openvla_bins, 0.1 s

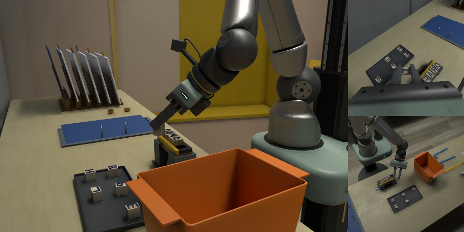R -32 12 693, -67 61 43, 33 -27 90, 23. Camera 360, -2 -96 -28

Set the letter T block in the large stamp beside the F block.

132 127 131 129 142 132 34
